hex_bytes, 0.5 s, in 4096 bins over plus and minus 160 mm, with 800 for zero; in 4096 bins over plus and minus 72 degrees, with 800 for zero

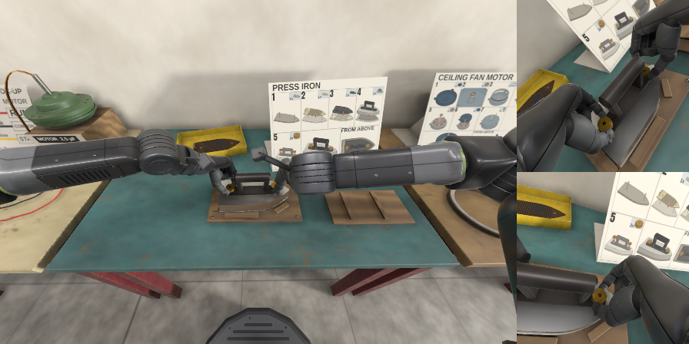R 53 408 326, -29 95 7, 27 1 96, 9, tips 14 30 124, 16 64 125, 6 45 63, -10 42 57, -22 42 51. L -84 407 320, 25 96 -15, -47 -1 -88, 9, tips 15 -31 124, 15 -65 125, 6 -45 63, -10 -43 56, -22 -42 51. Base. Head 0 37. Camera 481, 0 73 68, 100 0 0

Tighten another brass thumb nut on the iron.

80F7FD7FE7AB801915E237E374082E7E98958308008008008027FC7FF8008008007EF7FD7FD7CA8058B5E307FA8B38367E975782A800800800800800800800800800800800800800800
